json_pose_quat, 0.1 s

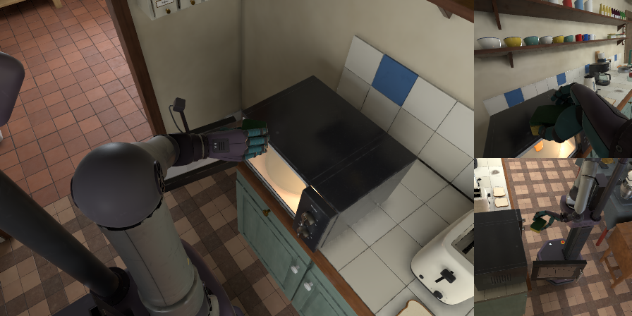R 410 255 411, 80 26 -54, 50 -79 36, 59, tips 20 11 125, 21 87 126, 4 83 125, -13 84 122, -28 90 109. Camera 85 -180 1042, 32 50 -81, 83 -56 -2
{"arm": {"position": [0.410, 0.255, 0.411], "rotation": [0.030, 0.816, 0.323, 0.479], "gripper": 0.059, "thumb": [0.020, 0.011, 0.125], "index": [0.021, 0.087, 0.126], "middle": [0.004, 0.083, 0.125], "ring": [-0.013, 0.084, 0.122], "little": [-0.028, 0.090, 0.109]}}

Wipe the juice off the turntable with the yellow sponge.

{"arm": {"position": [0.410, 0.255, 0.409], "gripper": 0.055, "thumb": [0.019, 0.014, 0.125], "index": [0.021, 0.086, 0.126], "middle": [0.004, 0.082, 0.125], "ring": [-0.012, 0.082, 0.122], "little": [-0.029, 0.091, 0.108]}}
